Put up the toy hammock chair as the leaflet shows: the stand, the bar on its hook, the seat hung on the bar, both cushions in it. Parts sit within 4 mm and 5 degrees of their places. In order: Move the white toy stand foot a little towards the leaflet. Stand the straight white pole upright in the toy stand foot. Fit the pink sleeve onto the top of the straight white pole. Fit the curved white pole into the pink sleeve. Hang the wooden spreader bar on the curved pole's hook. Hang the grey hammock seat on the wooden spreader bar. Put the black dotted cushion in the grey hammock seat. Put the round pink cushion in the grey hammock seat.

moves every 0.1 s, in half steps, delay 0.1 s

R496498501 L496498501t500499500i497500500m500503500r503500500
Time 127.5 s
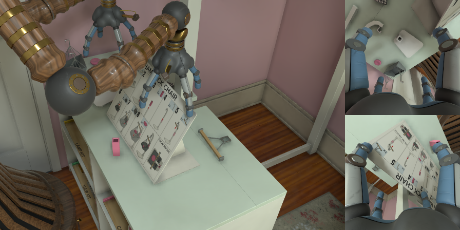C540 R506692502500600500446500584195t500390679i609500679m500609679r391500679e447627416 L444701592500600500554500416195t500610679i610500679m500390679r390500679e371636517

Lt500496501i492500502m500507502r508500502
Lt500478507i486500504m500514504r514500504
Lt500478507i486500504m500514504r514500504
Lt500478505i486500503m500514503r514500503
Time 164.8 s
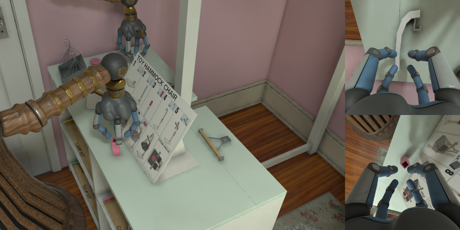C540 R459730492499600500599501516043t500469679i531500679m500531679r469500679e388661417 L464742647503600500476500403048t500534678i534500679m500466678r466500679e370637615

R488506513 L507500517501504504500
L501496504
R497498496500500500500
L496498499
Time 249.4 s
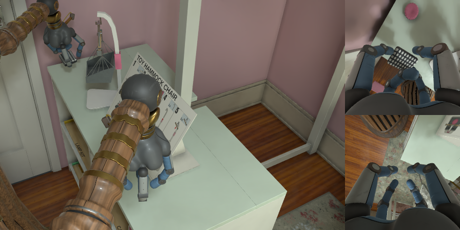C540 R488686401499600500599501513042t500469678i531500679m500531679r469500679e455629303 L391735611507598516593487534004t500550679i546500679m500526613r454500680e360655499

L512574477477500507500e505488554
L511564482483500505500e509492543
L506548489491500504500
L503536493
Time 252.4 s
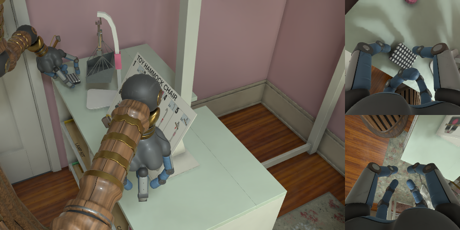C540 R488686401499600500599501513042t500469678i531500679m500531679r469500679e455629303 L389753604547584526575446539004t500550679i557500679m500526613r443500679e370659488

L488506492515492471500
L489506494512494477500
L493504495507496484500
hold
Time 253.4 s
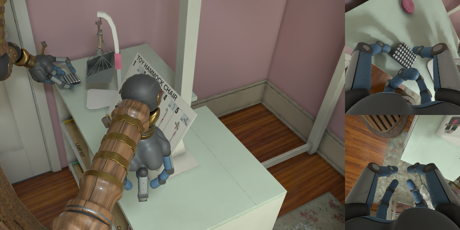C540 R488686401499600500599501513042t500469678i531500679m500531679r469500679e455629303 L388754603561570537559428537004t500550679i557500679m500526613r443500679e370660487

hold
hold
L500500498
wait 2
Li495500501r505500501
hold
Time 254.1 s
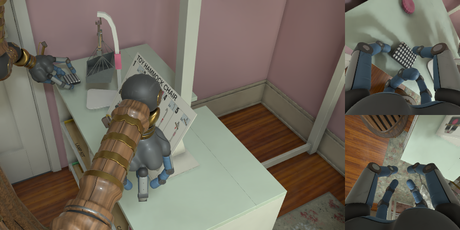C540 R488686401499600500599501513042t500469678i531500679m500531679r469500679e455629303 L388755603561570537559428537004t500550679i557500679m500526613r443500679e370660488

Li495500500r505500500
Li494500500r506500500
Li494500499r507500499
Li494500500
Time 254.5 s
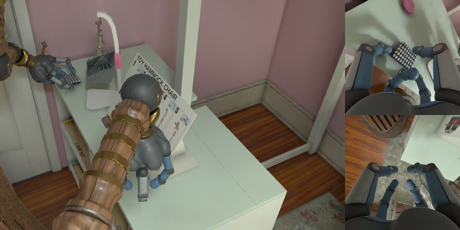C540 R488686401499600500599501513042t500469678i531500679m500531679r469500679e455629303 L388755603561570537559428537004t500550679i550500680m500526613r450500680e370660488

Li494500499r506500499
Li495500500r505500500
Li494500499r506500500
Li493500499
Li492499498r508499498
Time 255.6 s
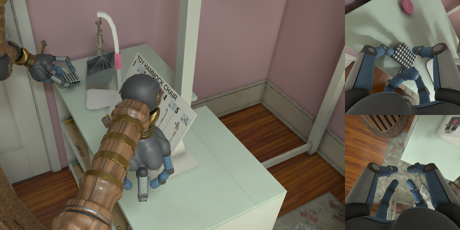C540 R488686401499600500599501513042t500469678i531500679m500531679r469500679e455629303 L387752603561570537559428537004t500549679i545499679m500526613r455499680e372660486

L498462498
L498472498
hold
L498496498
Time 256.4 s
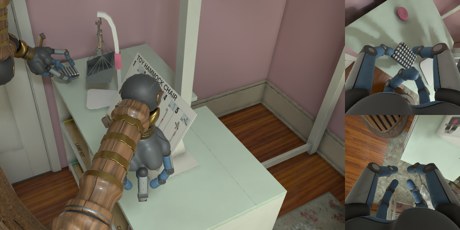C540 R488686401499600500599501513042t500469678i531500679m500531679r469500679e455629303 L388743603561570536560429536004t500550679i545499679m500526613r455499680e374661484

L504442479487514507500
L507422472481520508500
L510410467477522509500
L511406465478522511500
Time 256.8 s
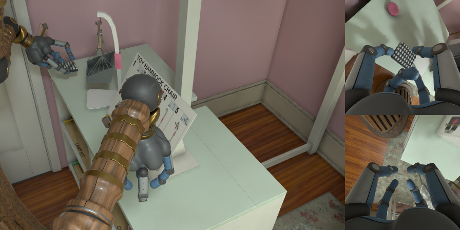C540 R488686401499600500599501513042t500469678i531500679m500531679r469500679e455629303 L389728597560578519569438537004t500550679i545499679m500526613r455499680e368659483

L513406465478522513500
L515406464476522513500
L521404463478522514500
L525406462481520518500e419462534
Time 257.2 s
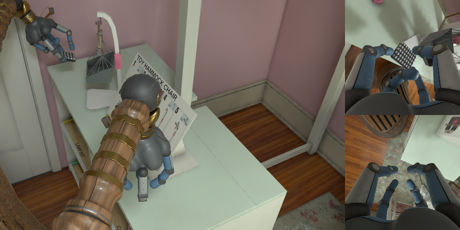C540 R488686401499600500599501513042t500469678i531500679m500531679r469500679e455629303 L393708588552586497581452534004t500550679i545499679m500526613r455499680e357655487

L531416461488518521500e393446535
L535428460492516522500e393438537
L537450460500512518500e420448528
L537474460505508515500e445462511
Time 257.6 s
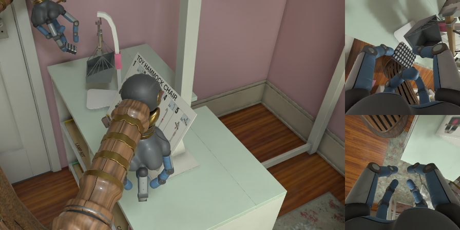C540 R488686401499600500599501513042t500469678i531500679m500531679r469500679e455629303 L400693580535593488591469527004t500550679i545499679m500526613r455499680e336644494

L533506461512508508500e471484479
L524532467518508500500e490500447
L511550471523506491500e495504424
L501556475524506487500e492500416
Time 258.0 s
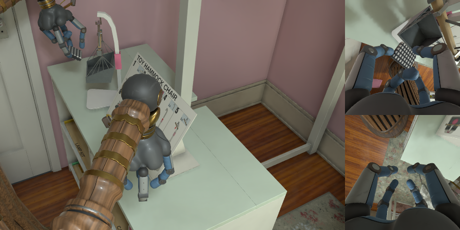C540 R488686401499600500599501513042t500469678i531500679m500531679r469500679e455629303 L405698574531595496593470519004t500550679i545499679m500526613r455499680e333642488

L494544481518504486500
L495528487510502490500
L497514495505502495500
hold
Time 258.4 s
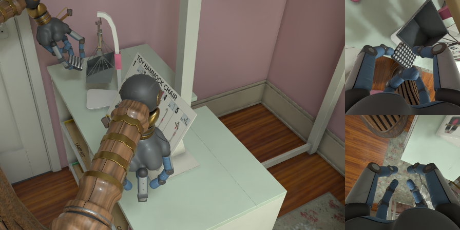C540 R488686401499600500599501513042t500469678i531500679m500531679r469500679e455629303 L405707571539592506591461512004t500550679i545499679m500526613r455499680e331642473

hold
hold
hold
hold
L504502501
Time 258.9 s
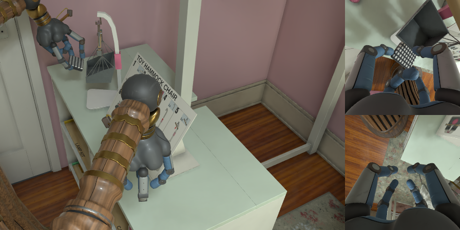C540 R488686401499600500599501513042t500469678i531500679m500531679r469500679e455629303 L405707571539592506591460512004t500550679i545499679m500526613r455499680e331642474

L515508501
L525512503
L531514504
L533516504
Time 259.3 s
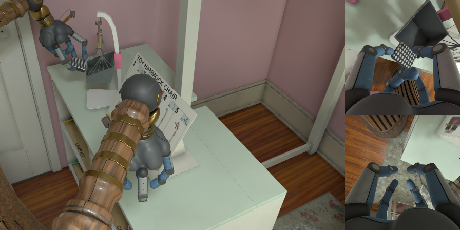C540 R488686401499600500599501513042t500469678i531500679m500531679r469500679e455629303 L410709572539592506591460512004t500550679i545499679m500526613r455499680e334644475

L533516504
L525516503498500500500e515510515
L517516503e511506512
L510512500e507504505
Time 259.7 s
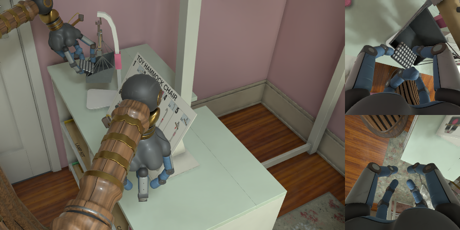C540 R488686401499600500599501513042t500469678i531500679m500531679r469500679e455629303 L416712572539592505591461513004t500550679i545499679m500526613r455499680e338646478

L504508499
hold
hold
hold
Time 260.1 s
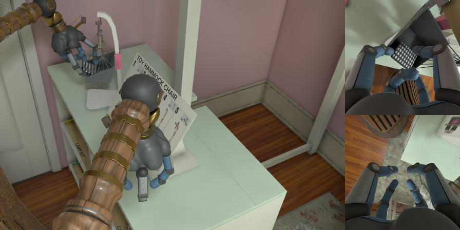C540 R488686401499600500599501513042t500469678i531500679m500531679r469500679e455629303 L417714573539592505591461513004t500550679i545499679m500526613r455499680e339647479

Li505500500r495500500
hold
Li505500500r494500500
Lr498500500
Li500501500
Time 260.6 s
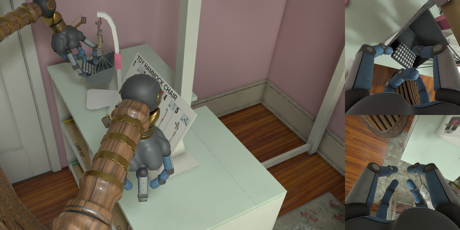C540 R488686401499600500599501513042t500469678i531500679m500531679r469500679e455629303 L417714573539592505591461513004t500550679i550499679m500526613r450499680e339647479

hold
Lr501501499
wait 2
Le493496504
L500500498e478486513
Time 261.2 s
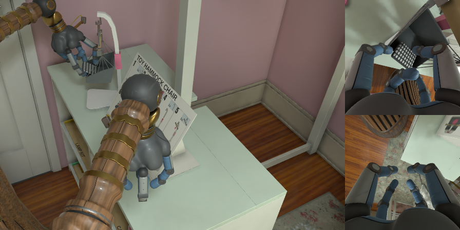C540 R488686401499600500599501513042t500469678i531500679m500531679r469500679e455629303 L417714573539592505591461513004t500550679i549500679m500526613r451500679e338646479

Le469480520
Le467478521
L496498501e471478518
L489494498e477482509
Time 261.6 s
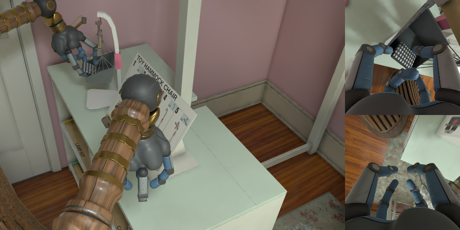C540 R488686401499600500599501513042t500469678i531500679m500531679r469500679e455629303 L417715573539592505591461513004t500550679i549500679m500526613r451500679e331642483

L481492496e483488495
L468492494501498496500e480486480
L460492494502500489500
L458498492504500479500
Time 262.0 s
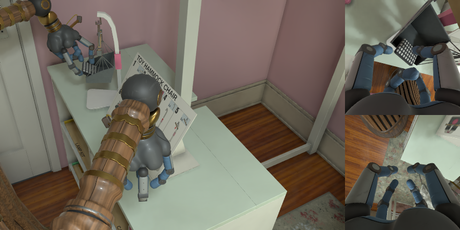C540 R488686401499600500599501513042t500469678i531500679m500531679r469500679e455629303 L412713572542591506590458513004t500550679i549500679m500526613r451500679e327638480

L458504494505500473500
L462510493504500469500e471474467
L464518495504502467500e464466485
L467530496504502467500e474476491
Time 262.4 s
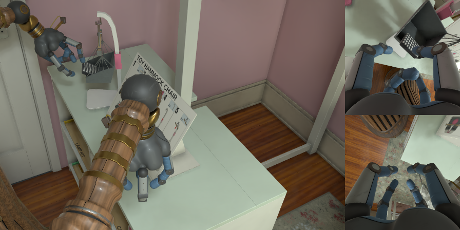C540 R488686401499600500599501513042t500469678i531500679m500531679r469500679e455628303 L404715570561579508578439510004t500550679i549500679m500526613r451500679e321633473

L469542496506500466500e495494493
L471556498506498466500e512512498
L475564497504498469500e525524511
L481570498503500473500e540538519
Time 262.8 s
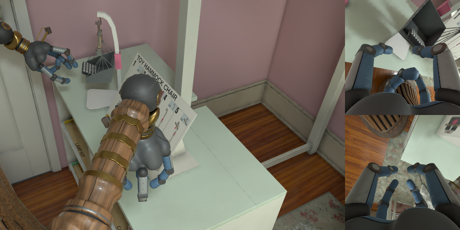C540 R488686401499600500599501513042t500469678i531500679m500531679r469500679e455629303 L399726570578561511561421508004t500550679i549500679m500526613r451500679e323635473

L487568498504500477500e553544520
L496554499503500483500
L498534498502500491500
L498516498
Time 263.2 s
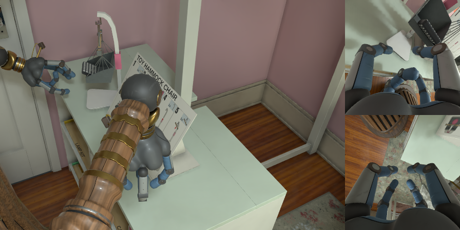C540 R488686401499600500599501513042t500469678i531500679m500531679r469500679e455628303 L398737570586549512549413507004t500550679i549500679m500526613r451500679e332642477

L498504498500500500500
hold
hold
L498498500t500517501i509500500r490500501
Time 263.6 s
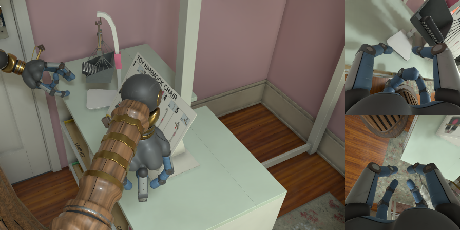C540 R488686401499600500599501513042t500469678i531500679m500531679r469500679e455628303 L398738570586549512549413507004t500550679i549500679m500526613r451500679e333643477

Lt500521502i514500502r486500502
Lt500521501i514500502r486500502
Lt500521499i514500501r486500501
Lt500521498i512500500r488500500
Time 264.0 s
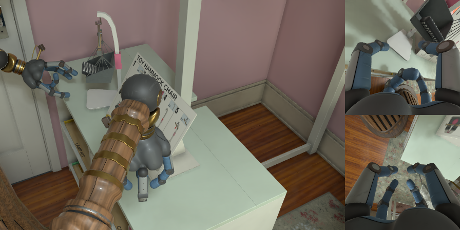C540 R488686401499600500599501513042t500469678i531500679m500531679r469500679e455628303 L398738570586550512549413507030t500575680i565500681m500526613r435500681e333643477

Li511500500r489500500
Li510500499r489500499
Lt500502500i510500498r490500498
Li509500498r491500498
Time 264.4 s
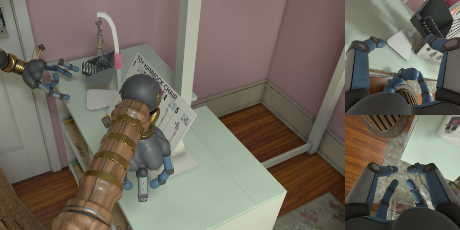C540 R488686401499600500599501513042t500469678i531500679m500531679r469500679e455628303 L398738570586550512549413507045t500590679i578500680m500526613r422500680e333643477

Li507500499r494500499
Li504500499
hold
hold
L504506499
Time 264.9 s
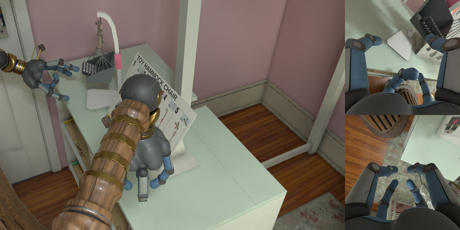C540 R488686401499600500599501513042t500469678i531500679m500531679r469500679e455628303 L398738570586550512549413507045t500590679i584500679m500526613r416500679e333643477

L510512500500500502500
L517512503
L519508502
L516502501
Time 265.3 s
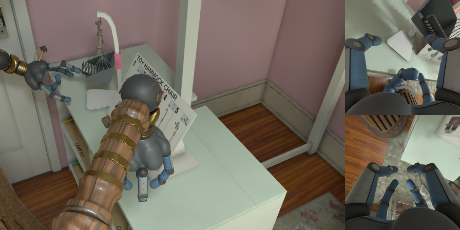C540 R488686401499600500599501513042t500469678i531500679m500531679r469500679e455628303 L400740570586550512550414506045t500590679i584500679m500526613r416500679e334644478

L515492501
L511484502
L506482501
L510486500
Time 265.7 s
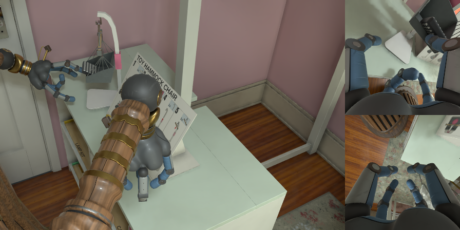C540 R488686401499600500599501513042t500469678i531500679m500531679r469500679e455628303 L404739571585551512550414506045t500590679i584500679m500526613r416500679e334644477

L515488501500500500500
L516494501
L517496503
L519498502
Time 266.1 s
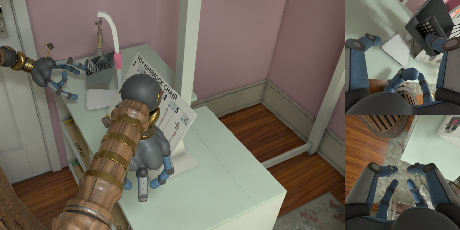C540 R488686401499600500599501513042t500469678i531500679m500531679r469500679e455628303 L407737571585551512550414506045t500590679i584500679m500526613r416500679e334644477

L519500502
L519502502
L521502502
L518504500
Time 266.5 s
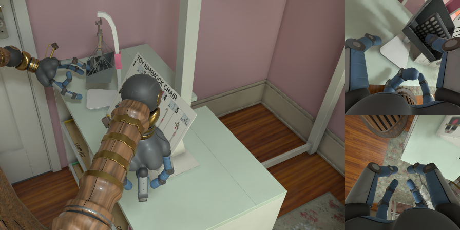C540 R488686401499600500599501513042t500469678i531500679m500531679r469500679e455628303 L412737572585551512550414507045t500590679i584500679m500526613r416500679e336645478

L516506501
L515510501
L515510501
L517508503e504504509
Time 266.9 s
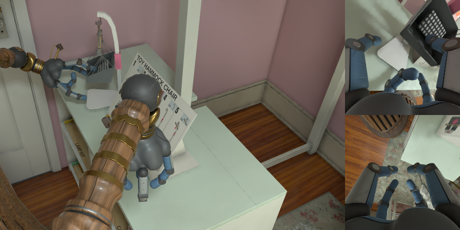C540 R488686401499600500599501513042t500469678i531500679m500531679r469500679e455628303 L416739572585551512550414506045t500590679i584500679m500526613r416500679e338646479

L517504503t500502500
L517502503t500503500
L519500502t500501500
L516500501t500499500
